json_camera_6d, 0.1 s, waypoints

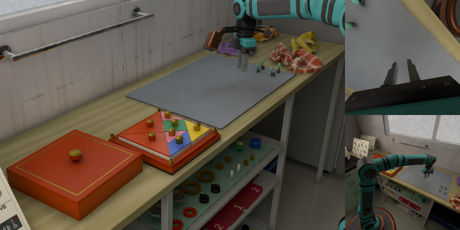R 265 -183 1691, -1 89 45, 26 44 -86, 26. Base. Camera 1507, 1 -89 -46
{"arm": {"position": [0.265, -0.183, 1.691], "rotation": [0.967, -0.108, 0.232, 0.256, 0.440, -0.861], "gripper": 0.026}, "base": [0.000, 0.000, 0.000]}

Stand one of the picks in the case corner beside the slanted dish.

{"arm": {"position": [0.302, -0.210, 1.745], "rotation": [0.979, -0.092, 0.183, 0.205, 0.446, -0.871], "gripper": 0.026}, "base": [0.000, -0.001, 0.000]}
